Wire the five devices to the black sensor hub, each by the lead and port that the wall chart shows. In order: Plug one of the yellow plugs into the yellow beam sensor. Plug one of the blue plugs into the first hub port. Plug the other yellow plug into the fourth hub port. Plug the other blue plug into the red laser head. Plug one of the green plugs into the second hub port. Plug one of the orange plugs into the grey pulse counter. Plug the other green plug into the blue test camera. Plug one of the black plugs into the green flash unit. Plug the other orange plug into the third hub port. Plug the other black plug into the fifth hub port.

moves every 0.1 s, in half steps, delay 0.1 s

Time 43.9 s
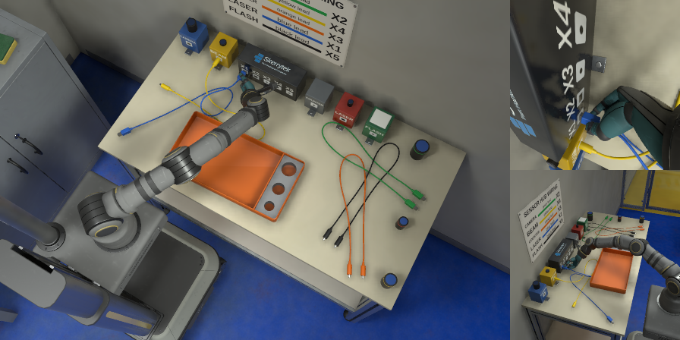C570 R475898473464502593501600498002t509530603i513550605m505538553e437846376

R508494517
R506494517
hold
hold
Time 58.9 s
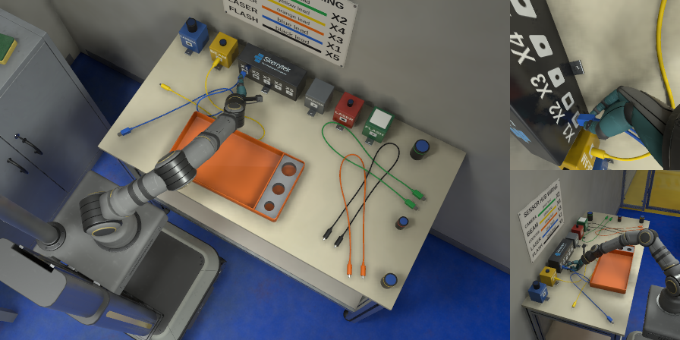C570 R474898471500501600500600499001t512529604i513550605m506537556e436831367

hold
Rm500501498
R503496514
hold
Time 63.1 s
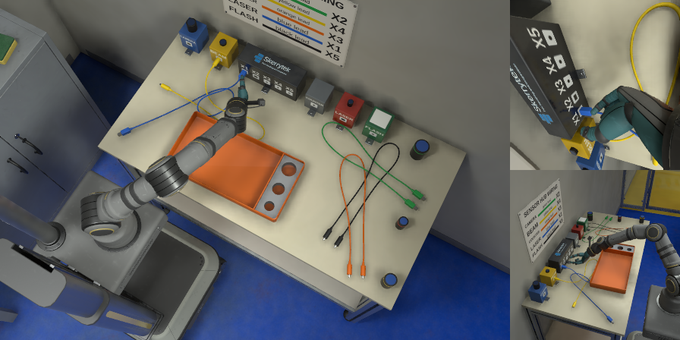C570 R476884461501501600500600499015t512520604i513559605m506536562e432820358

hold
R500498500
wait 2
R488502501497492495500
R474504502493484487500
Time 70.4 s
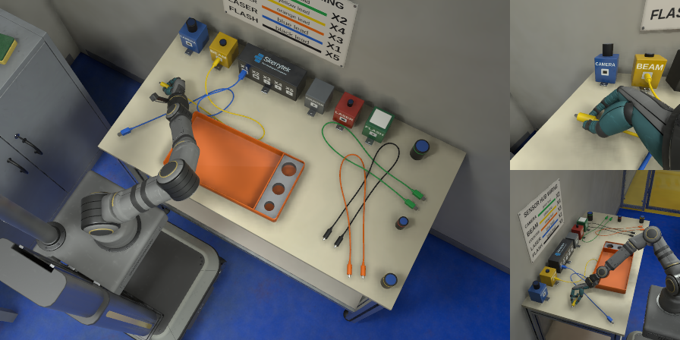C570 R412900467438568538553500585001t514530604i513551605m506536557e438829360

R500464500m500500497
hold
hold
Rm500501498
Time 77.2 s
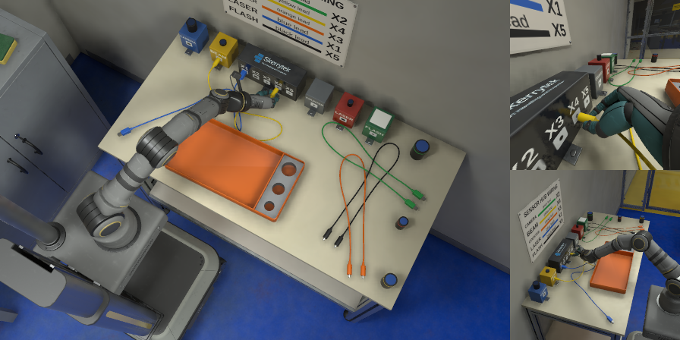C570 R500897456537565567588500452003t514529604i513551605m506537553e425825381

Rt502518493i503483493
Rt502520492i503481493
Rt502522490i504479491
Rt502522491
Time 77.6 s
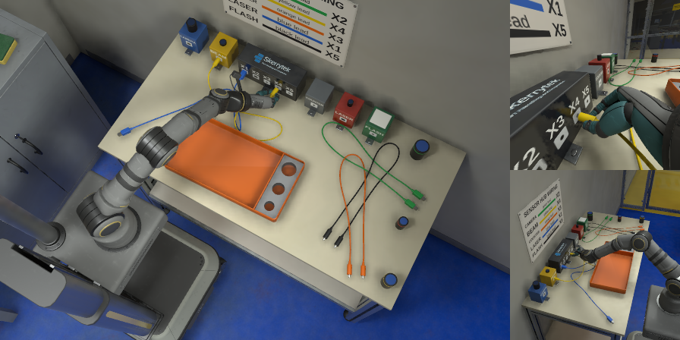C570 R500897456537565567588500452002t514530604i513551605m506537552e425825381

hold
hold
hold
hold
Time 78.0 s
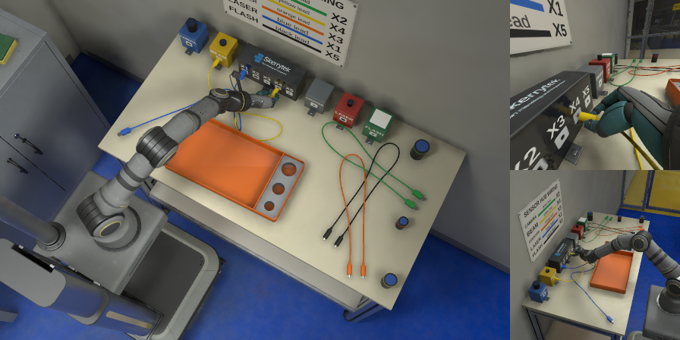C570 R500897456537565567588500452000t513532604i513550605m506537552e425825381

hold
hold
hold
R504502507t504523489i505476489
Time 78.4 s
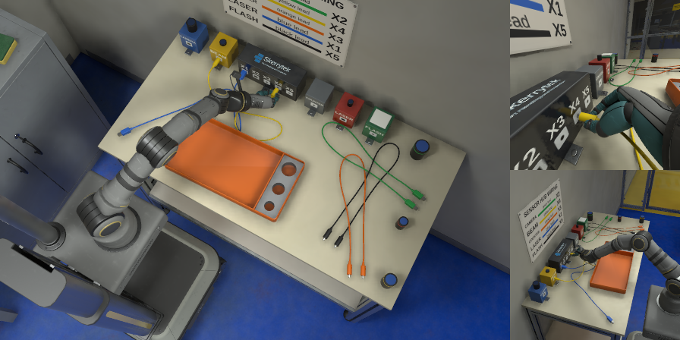C570 R500897456537565567588500452000t513531604i513551605m506537552e425825381

R505504513
R504504518i505475488
R503504522
hold
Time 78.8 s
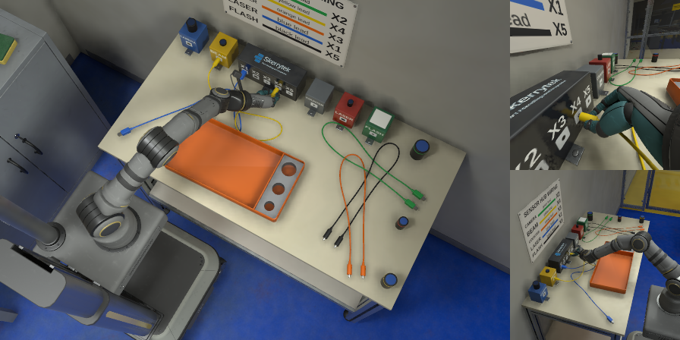C570 R501897457537565567587500451001t513531604i513551605m506537552e425826382

R502504518
hold
hold
hold
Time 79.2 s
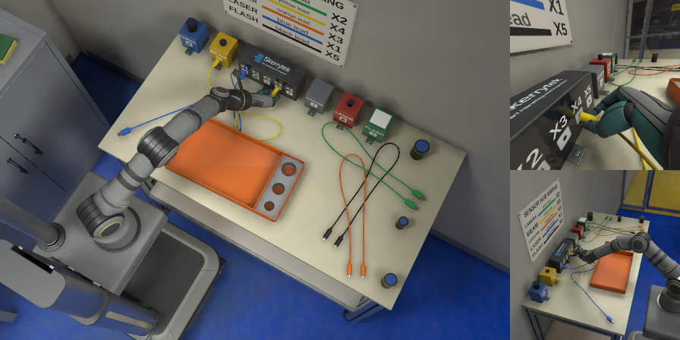C570 R501897457538565566587499451001t512531604i513552605m506537552e425827382

hold
Rt506524488
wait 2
R503502516
R506500517
Rt503525489
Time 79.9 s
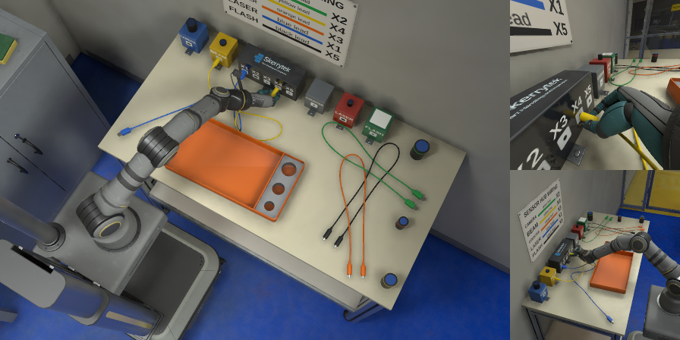C570 R501898457538565566587499451001t512531604i513552605m506537552e425827382

hold
hold
hold
hold
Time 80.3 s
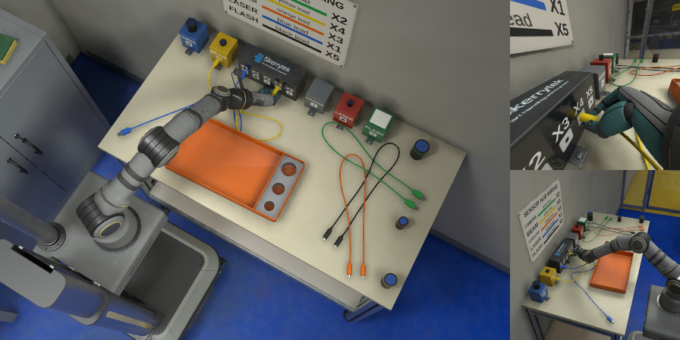C570 R501897458538565566587499451001t511531604i513552605m506537552e425827382

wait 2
R499500504t506533481i507467481
R497498497t507534480i508465479
R497498495t507535479i508465478
Rt505528486i506472486
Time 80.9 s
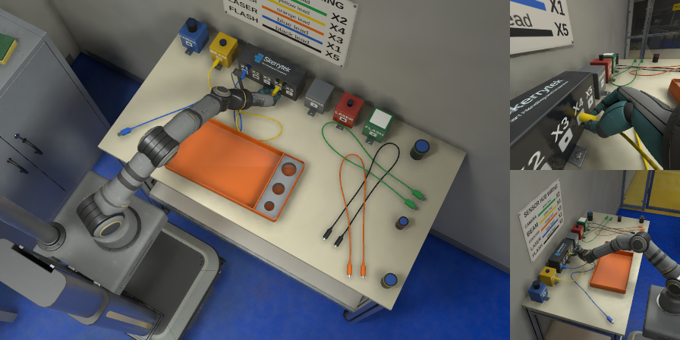C570 R501897458537565567587500452001t512531604i513552605m506537552e425827382

Rt501510497i502490497
Rt499500500i500501500
Rt499499500i500501500
Rt499498500i500501500
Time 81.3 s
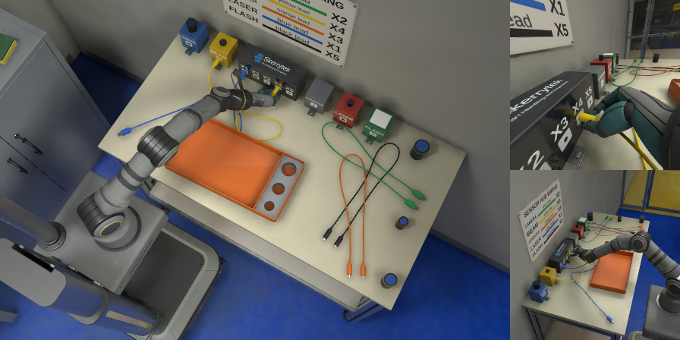C570 R501897458537564567588500452004t513529604i513554606m506537552e425826382

Rt499498499i500501499
Rt500493499i500505499m500500502
Rt500492500i500507500m500500505
Ri500505500m500500506
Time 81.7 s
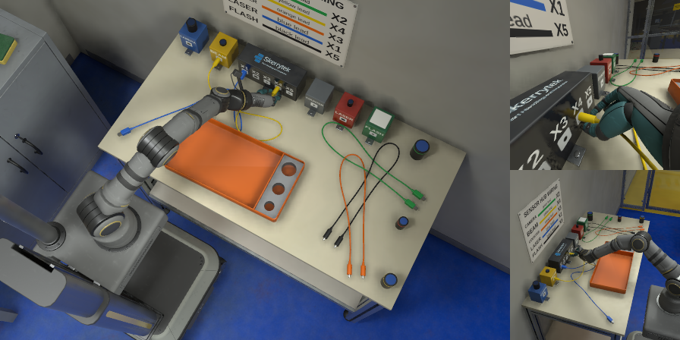C570 R501897457537565567588500452009t512525604i513557605m506537554e425826382

Ri500500501m499500505
R500496498i500498500m499500505
R496482493t501499500
R493466485m500500502
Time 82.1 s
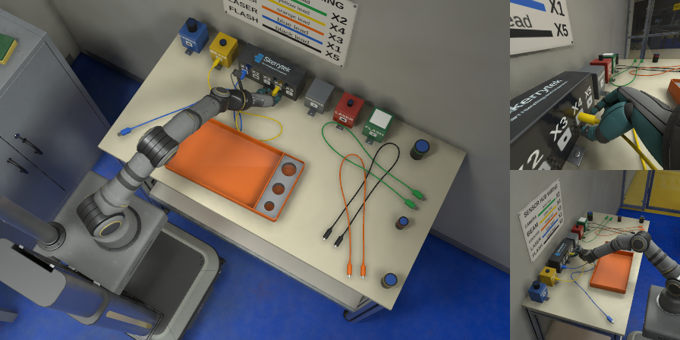C570 R501897457537565567588500452015t512521604i513559605m505537560e425826381

R487454476m500500501
R481452469
R480456465m500500501
R481464469
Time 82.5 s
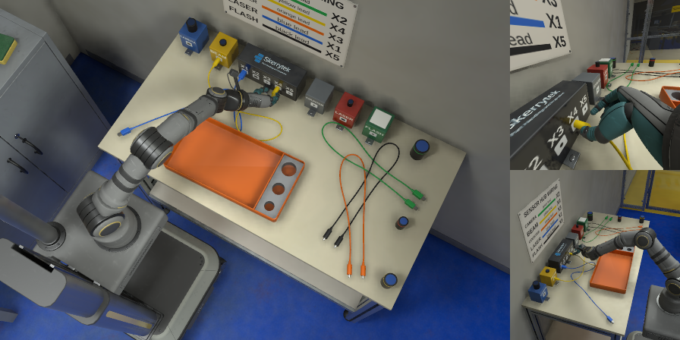C570 R498888452537564567588500452015t513520604i513559605m505537562e421818377

R489476478
hold
hold
hold
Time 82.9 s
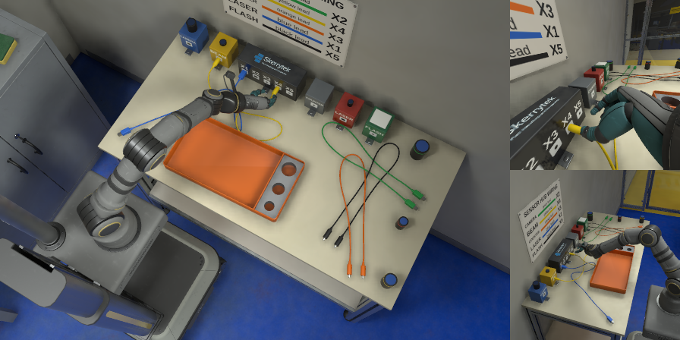C570 R496885450537564567588500452015t513520604i513559605m505537562e420815375

R500500500
B500495500
B499485500
B499474500
B499463500
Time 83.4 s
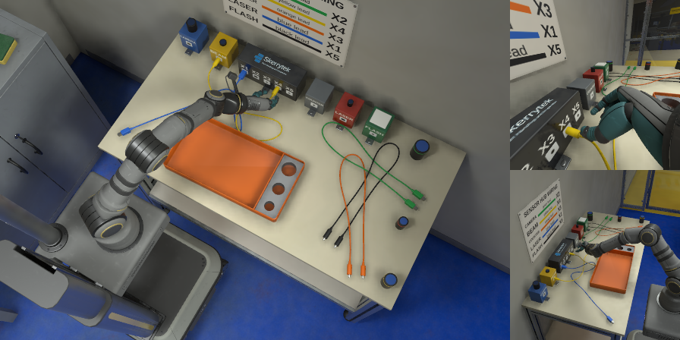C570 R499885448537565567588499452015t513520604i513559605m505537562e422815373

B498454500
B497447500
B497440500
B497435500
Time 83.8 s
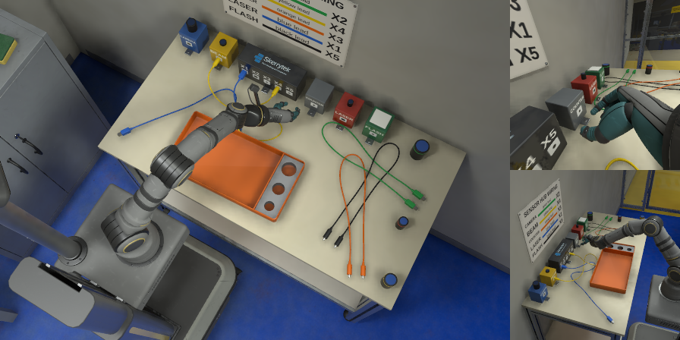C570 R517885437537565567588500452015t513520604i513559605m505537562e438815363

B497432500
B497432500
B497432500
B497435500
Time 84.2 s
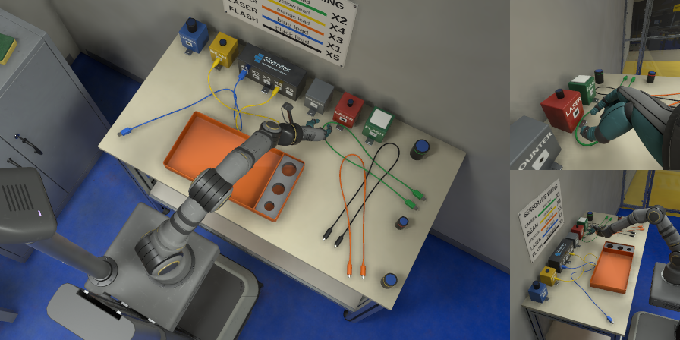C570 R541886421537565567588500452015t513520604i513559605m505537562e461815348

B498439500
B498445500
B498453500
B498462500
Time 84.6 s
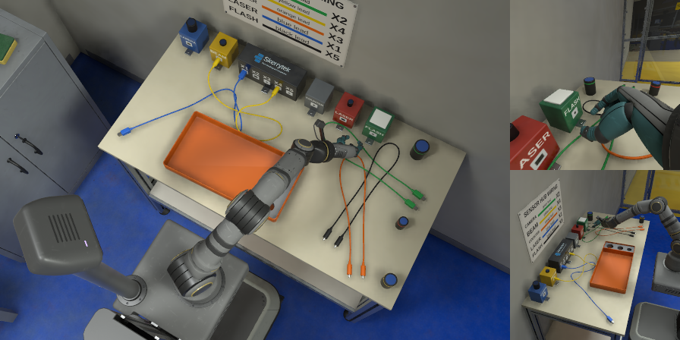C570 R563886408537565567588500452015t513520604i513559605m505537562e484815334

B499472500
B499483500
hold
hold
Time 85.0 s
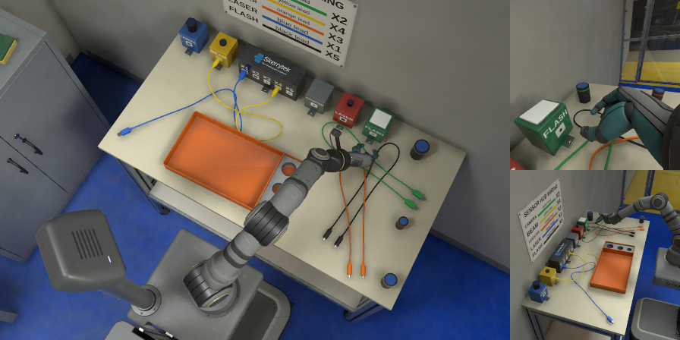C570 R572886402537565567588500452015t513520604i513559605m505537562e494815327

hold
R500500500
hold
hold
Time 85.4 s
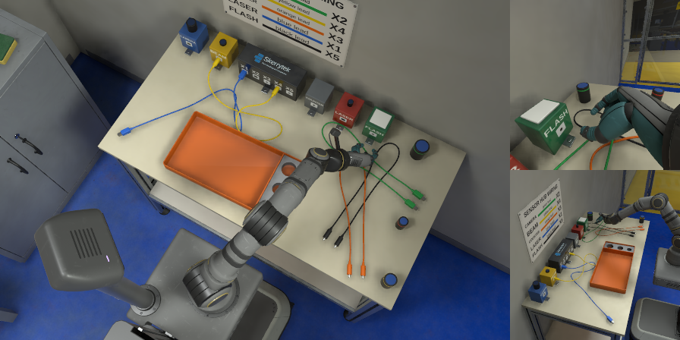C570 R571886402537565567588500452015t513520604i513559605m505537562e494815327

R472502504500496500500
R444504508500488500500
R417504514500476500500
R405504515500464500500
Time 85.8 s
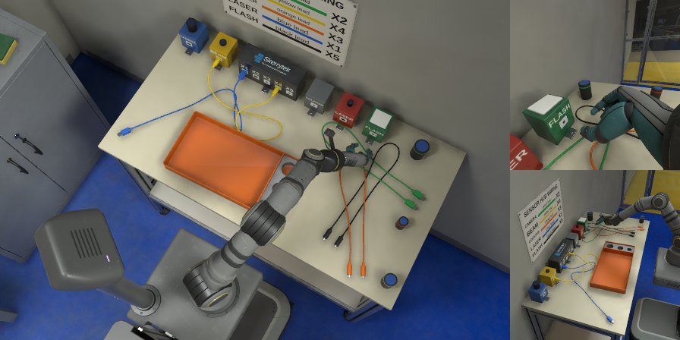C570 R565886403534564568589499455015t513520604i513559605m505537562e493813327

R399506516500458500500
R397506514498454502500
R397506516498454502500
R399504516498454500500
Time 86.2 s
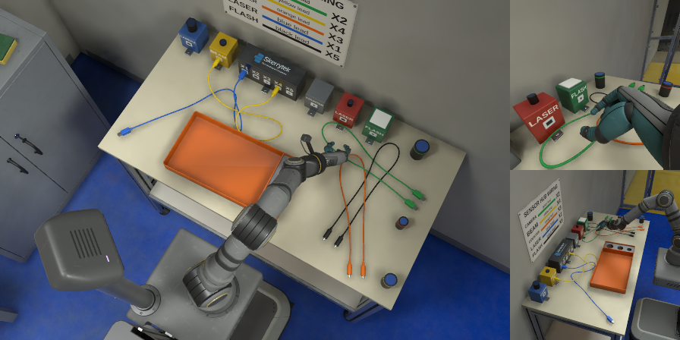C570 R545887406514565575598500482015t513520604i513559605m505537562e487807322

R399502516500454500500
R398502518500452500500
R398502518500452502500
R398502518498452502500
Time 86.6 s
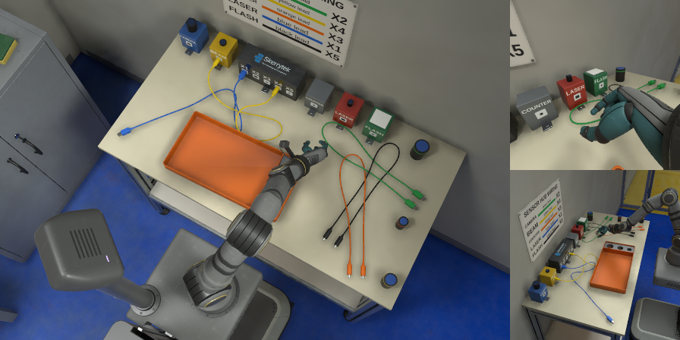C570 R529888409497565576600499505015t513520604i513559605m505537562e486804319

R398502518498452502500e509496476
R398500518500454500500e513500477
R398500520500454500500
R398500520500454500500
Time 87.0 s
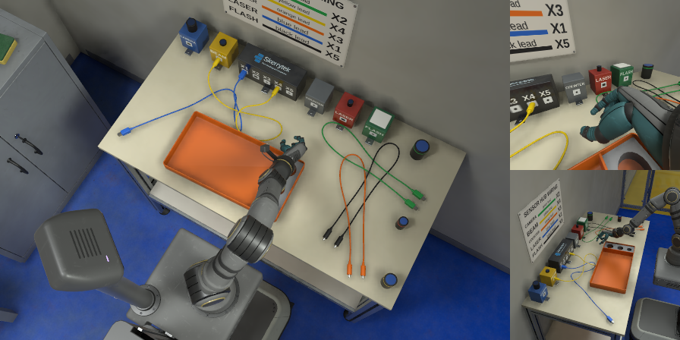C570 R508888412474566571593499536015t513520604i513559605m505537562e487803314

R398502520500452500500
R400500520500452500500
R398500520500452500500
R398500520500454502500
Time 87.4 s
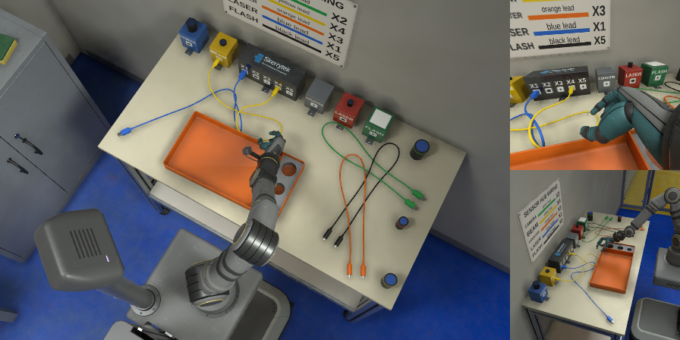C570 R492888414457566562582499557015t513520604i513559605m505537562e489804313

R398502522500454502500
R398500522500454502500
R396500523500452500500
R396500521500452500500
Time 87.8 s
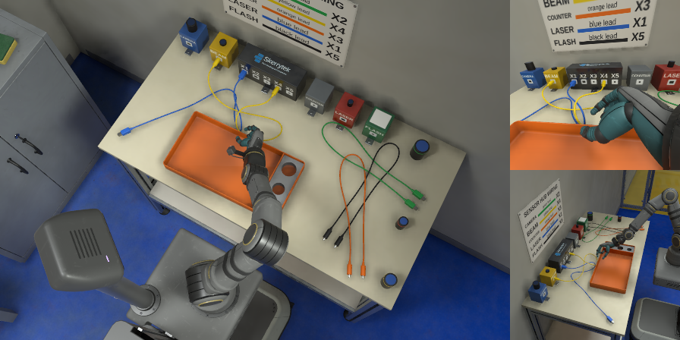C570 R472888418440566546561500579015t513520604i513559605m505537562e496810315

R396502521500452500500
R396502521500454500500
R396502523500454500500
R396500523500454500500
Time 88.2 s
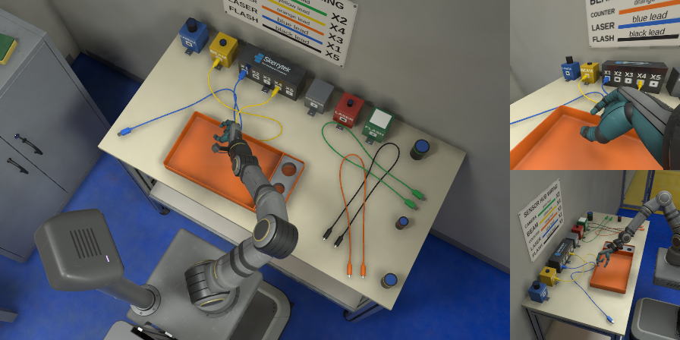C570 R453889421430566528537500593015t513520604i513559605m505537562e501818321

R396500523500454500500
R396500521500454500500
R394502521500454500500
R394502521500454500500
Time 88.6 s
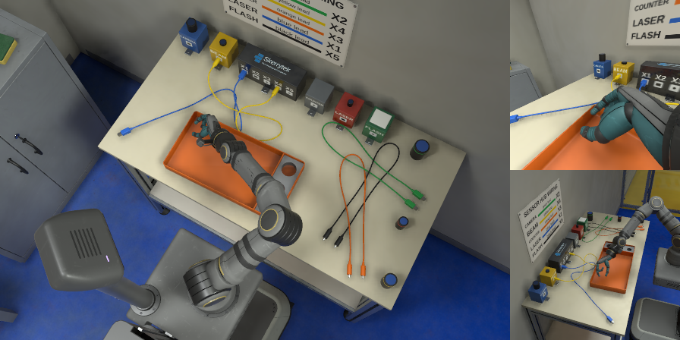C570 R435889424426567507510500600015t513520604i513559605m505537562e503828331

R395500523500454500500
R395500523500454500500
R394500521500454500500
R392502522500454500500
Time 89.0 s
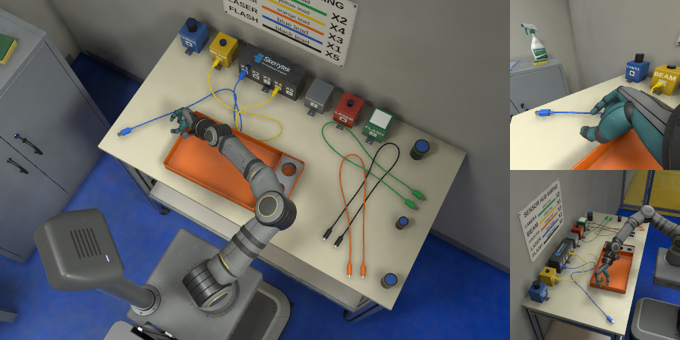C570 R419889427427567489485500599015t513520604i513559605m505537562e501837341

R394504521500456500500
R398510520500458500500
R403522517500468500500
R411534513500478500500
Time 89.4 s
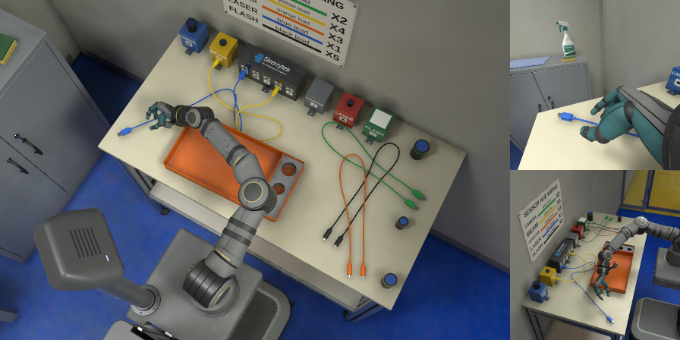C570 R399891430433567468458501591015t513520604i513559605m505537562e485851356

R424542510
R442542509
R466530505502500502500
hold
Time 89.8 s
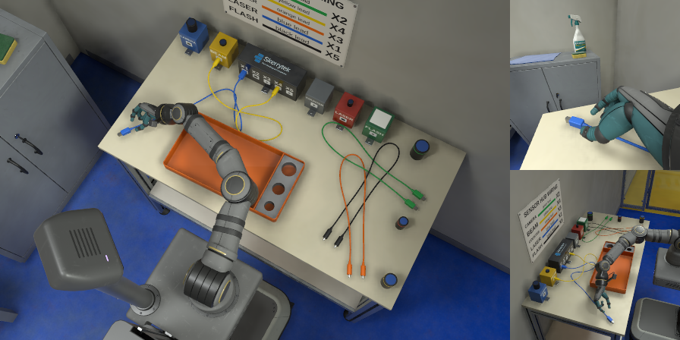C570 R388898431435567465453501588015t513520604i513559605m505537562e475856361

hold
R500498500500500500500
hold
hold
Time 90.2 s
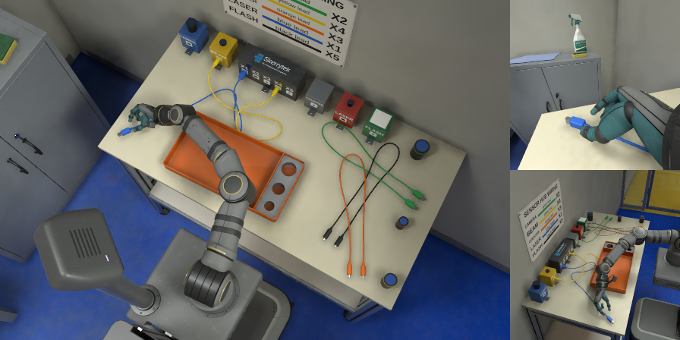C570 R387899431434567465453500588015t513520604i513559605m505537562e475857361

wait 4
R504496499
hold
hold
hold
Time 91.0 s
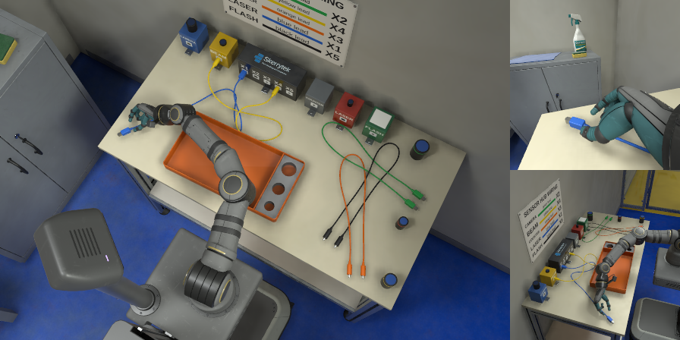C570 R387899432434567465453500589015t513520604i513559605m505537562e475856361

R486504493e498510500
R473512488500502500500e494508501
R468518485
R475524487
R486528491
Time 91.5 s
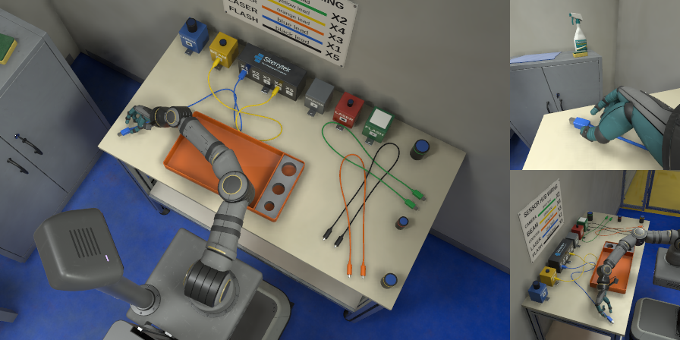C570 R384900430434567466454500589015t513520604i513559605m505537562e474858361

R491528496
R495518497
hold
hold
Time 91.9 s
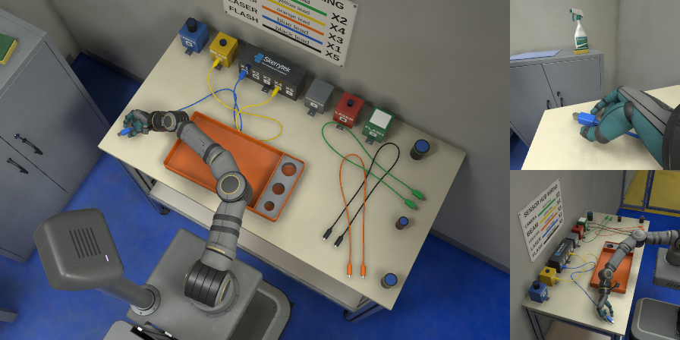C570 R381905429434567466454500589015t513520604i513559605m505537562e473860362

Rt500502500i500498500
Rt500504500i500496500
hold
Rt500504500i500495500
Ri500495500
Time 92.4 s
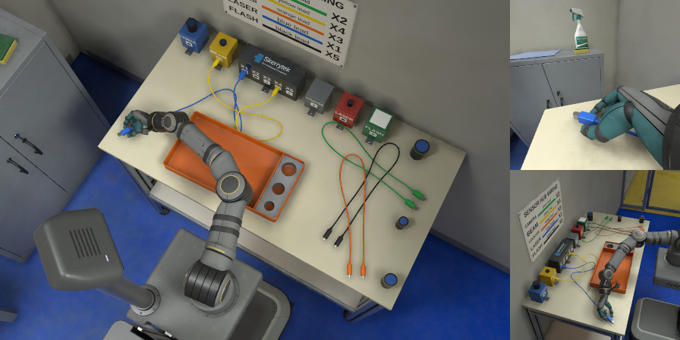C570 R381905429434567466454500589011t513523604i513556605m505537562e473860362

Rt499503500i500495500
Rt499503500i500495500
Rt499503500i500495500
Rt500503499i501495498
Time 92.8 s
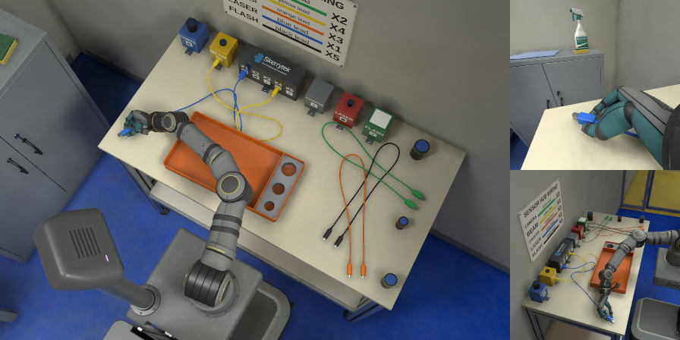C570 R381905429434567466454500589006t513526604i513551606m505537562e473860362

R502500500t501513495i502486494m500500498
Rt502522491i504478489m500500497
Rt501515495i502487495
R502494500t500511497i501491497m500500497
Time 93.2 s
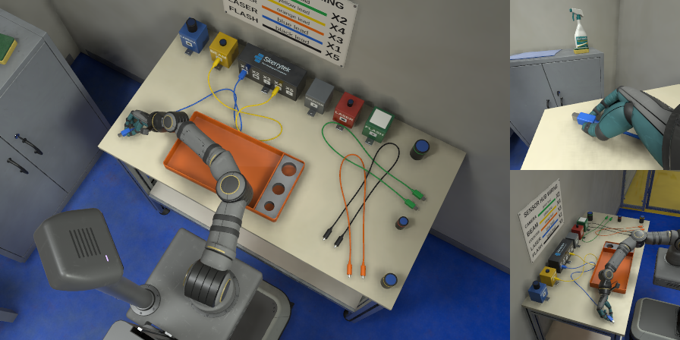C570 R381905429434567466454500589004t513527604i513549605m505537561e473860362

R502476500
R502454500m500500497
R502444500i502490496
R502446500
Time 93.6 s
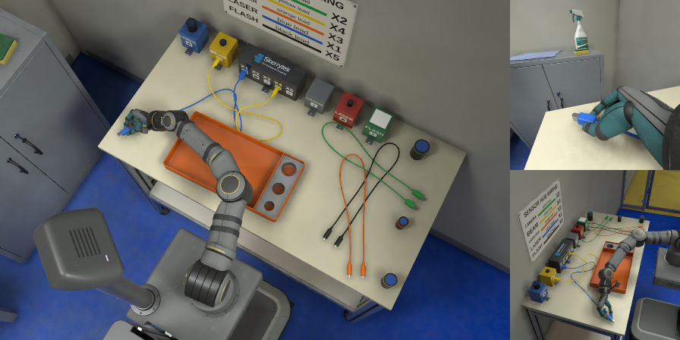C570 R381902429434567466454501589004t513527604i513549605m505537558e473858362

R502462498m500500498
hold
hold
R502498500t501511497m500500498
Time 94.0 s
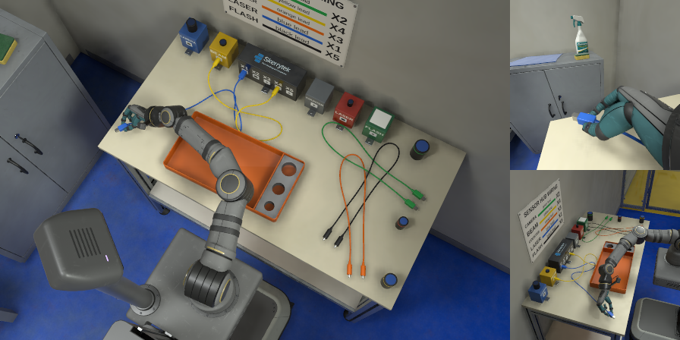C570 R381895429434567466454500589004t513527604i514549605m505537555e474854361

hold
hold
R514472499
R528444498498504500500
R542420497493514497500
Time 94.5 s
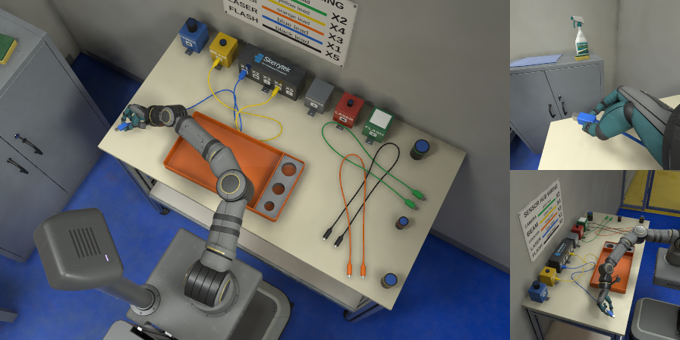C570 R382893429434567466454500589004t513527604i514549605m505537554e474853361

R546414496486526493500
R546414496480536492500
R546414494476540493500
R548414494476540493500t502511497i501490497m500501499e507408456
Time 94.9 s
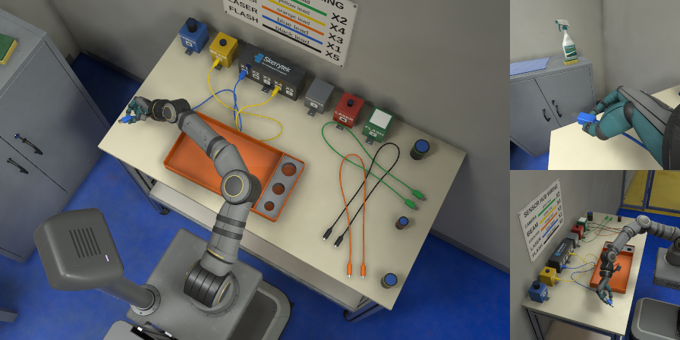C570 R389879429431567471469509595004t513527604i514549605m505537554e479840357

R552418495474540495500e504416452
R562428493474540495500e505426450
R574442490475540497500
R585460487475538499500
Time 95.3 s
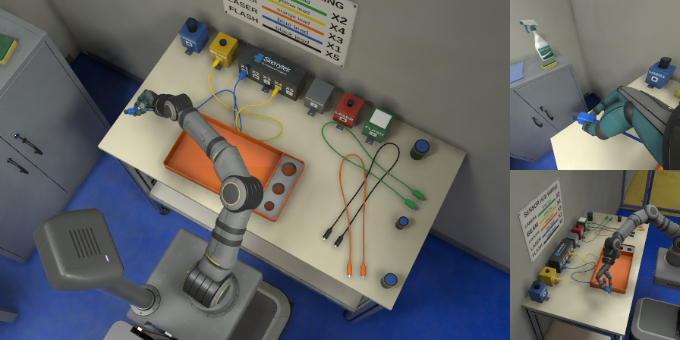C570 R400865428427565479496526596004t513527604i513550605m505538553e480821346

R593478486476538501500
R597490485476538501500t502513496i503486495
R597496485474540504500t501510497i502489496
R597500485475540506500t501511496i502488495
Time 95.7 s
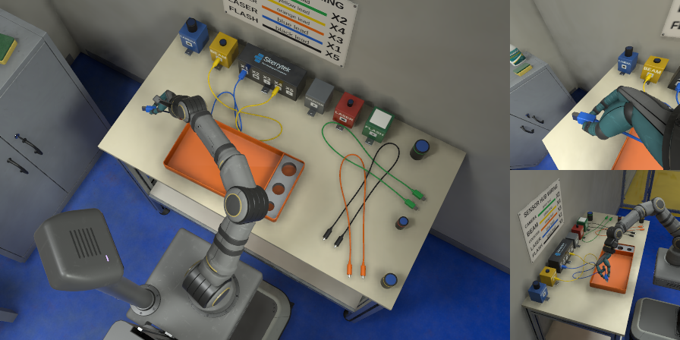C570 R414862426423562487515538591004t514527604i514550605m505538553e483816339

R597500485475540506500
R597500485477538507500t501510496i501490496
R599500482477538509500
R599500482478540511500e518488459
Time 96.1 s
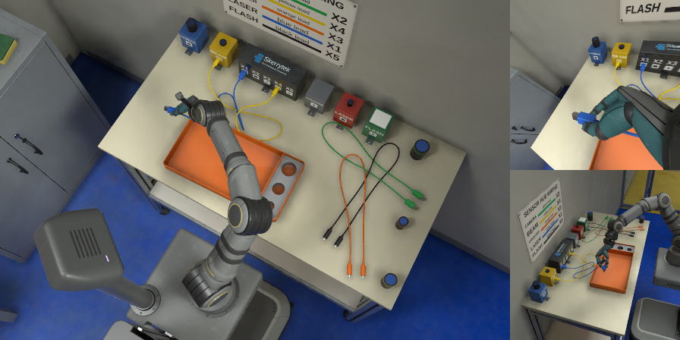C570 R432862424418557498535553577004t514527604i513550605m505538553e486810329

R599502482478540511500
R597500483478540513500
R597500483478538513500
R597500483479538515500
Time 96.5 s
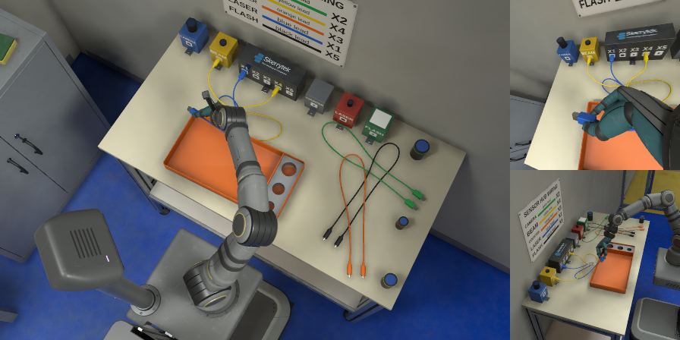C570 R447862422415552510546564562004t514527603i513550605m505538553e489808324

R597500485481540516500
R597502483483540518500
R597502483483540518500
R597502483484540520500e519502473
